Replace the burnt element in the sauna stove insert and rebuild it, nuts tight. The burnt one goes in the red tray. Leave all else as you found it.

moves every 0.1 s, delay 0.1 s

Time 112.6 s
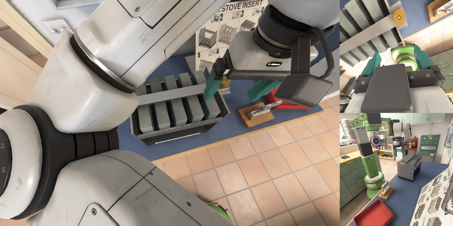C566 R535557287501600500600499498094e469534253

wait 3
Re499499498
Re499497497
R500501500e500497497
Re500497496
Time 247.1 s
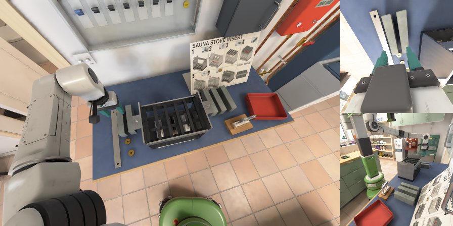C566 R437620304499600500597500526054e462551225

R541467495e495489488
R545472495500501500505e496491490
R549479495
R551484495500501499504
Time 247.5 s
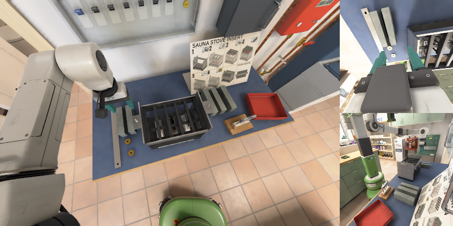C566 R454605302499600500597501525063e459545220

R553490495
R554494495499500499504e502504506
R554497495e502503509
R554499495500501499504e503505511
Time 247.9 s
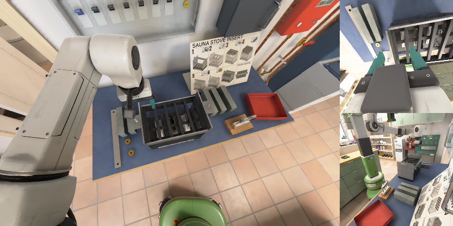C566 R476600300499600500597500524071e459546219

R550502495
R546504495
R534506496
R522507498
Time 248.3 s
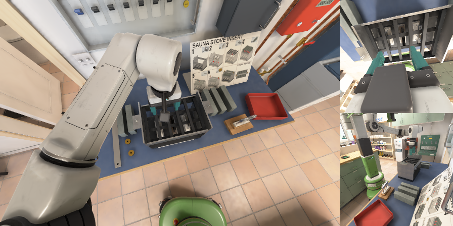C566 R498600298500600500597500524075e461549224

R511506499
hold
hold
hold
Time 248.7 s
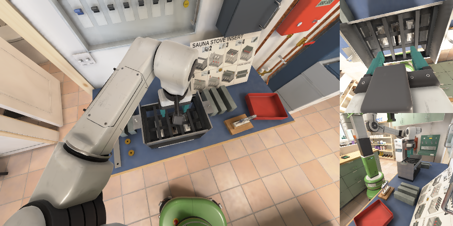C566 R504603297500600500597500524075e462551226

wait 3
R500511500
R500523500
R501533500e504513497
R500536500
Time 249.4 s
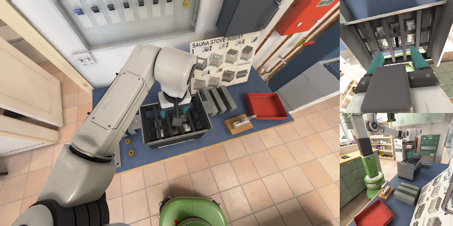C566 R504607297501600500597499524075e463554226

R500532500
R500525500
R501516500
R500509500
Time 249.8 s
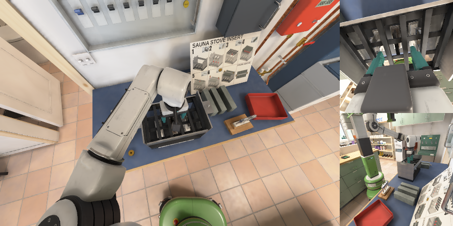C566 R504621297501600500597499524075e465560225

R500504500
hold
hold
R500500499500500500475
hold
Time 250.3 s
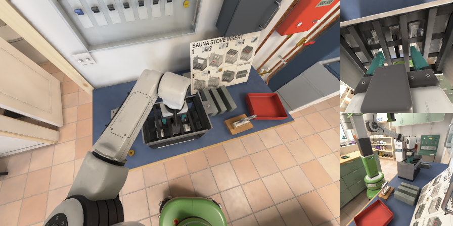C566 R504624297500600500597500524075e466562224

R501499500
hold
hold
hold
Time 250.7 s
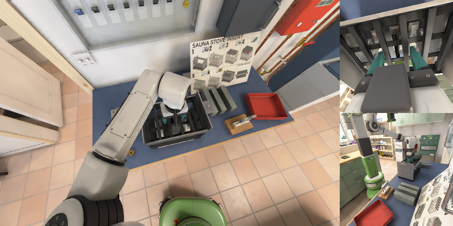C566 R504624297500600500597500524068e466562224

R500500500
R500500500500500500500
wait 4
R500501500
hold
hold
R500492500
R500482500
R500472500
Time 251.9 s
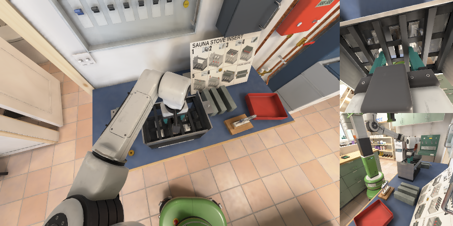C566 R504623297500600500597500523063e466561224

R500465500
R500462500e494480505
R502461501e494478507
R511462506e498480517
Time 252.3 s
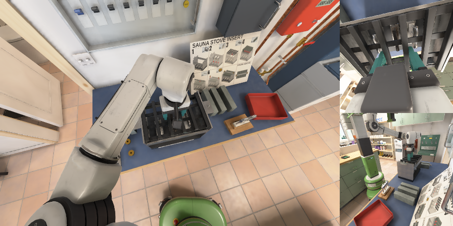C566 R504610297500600500597500523063e463555226

R523465513e503483529
R535477520e510490539
R543489525500500500500e516496545
R546496527e522501547
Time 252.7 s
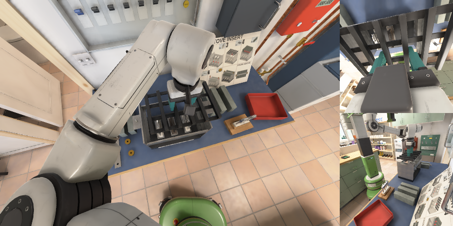C566 R513597302500600500597500524063e465549237

R547497527501500500500e525500546
R547498527501499500500e527499544
R546498527e530498543
R546497527e533498541
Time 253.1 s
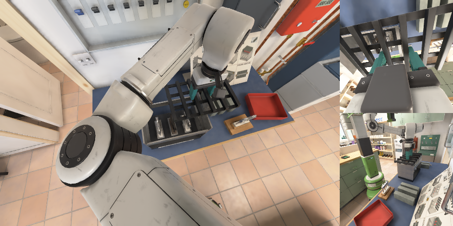C566 R533597314500600500597500525063e475549257

R547497527e535496539
R547497527e538496537
R546497527e539495534
R546497527e540493531
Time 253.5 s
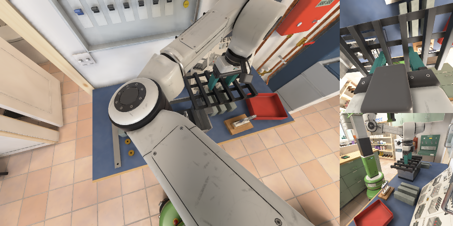C566 R553597326500600500597500525063e490548274

R545499526501499500500e541494528
R539511523e538501521
R531527519e532510513
R520540513e524517506
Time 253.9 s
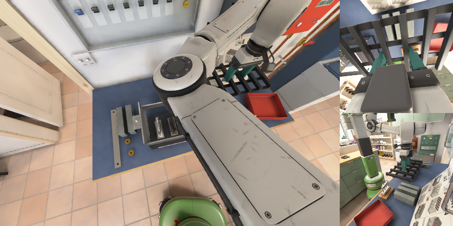C566 R572600338500600500597500526063e508547286

R512547507e517522500
R506550504e512524496
R503551503500499500500e511523495
R501550501500499500500e511522495
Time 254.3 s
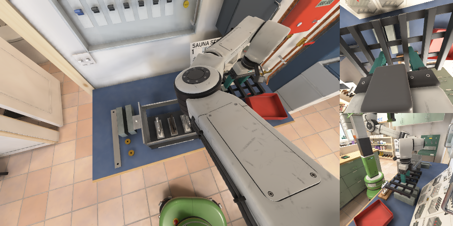C566 R579620342500600500597500526063e517556287

R500546500e510520494
R499537500e509516495
R498526500e506512496
R498515500e504507498
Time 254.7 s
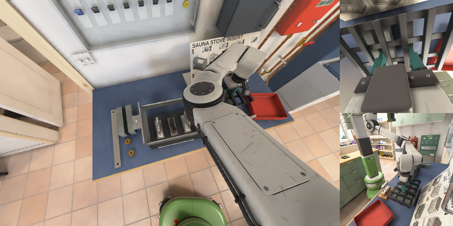C566 R580640342500600500596500527063e522565285

R499508500e503504499
R499502500e501501500
hold
hold
R500497500
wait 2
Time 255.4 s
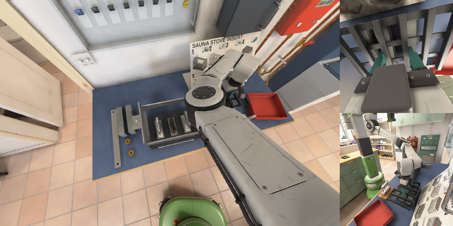C566 R579645342500600500596500527063e524567284

hold
R500500500500500500513
hold
hold
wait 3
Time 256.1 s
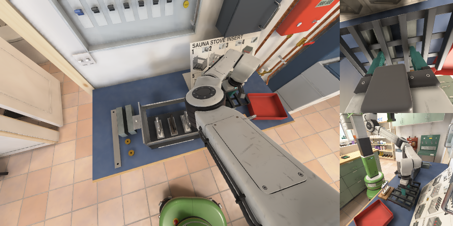C566 R579646342500600500596500527076e524567284

R500496499
R500486499
R499475499500500500496
R496464498
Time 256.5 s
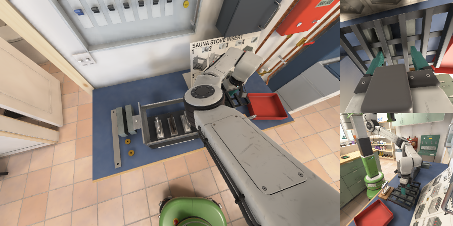C566 R579642342500600500596500527076e523566285

R492457495500500500491e481481502
R486453492e475479500
R478453487500500500488e469481495
R471457483499501500500e465484490
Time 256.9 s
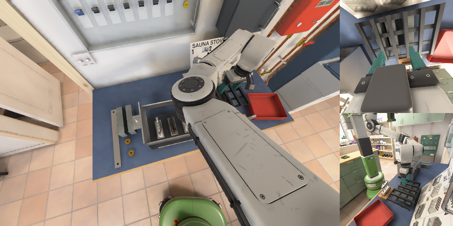C566 R575623339500600501596500526063e515559285

R465463479499501500495e462486485
R461469476
R457475474499500500496
R455480474
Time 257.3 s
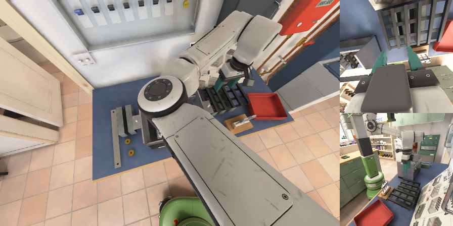C566 R559608330500600501597499526054e498553278

R453484473499501500495e462494468
R452488472e462493464
R452491472499501501495
R452493471
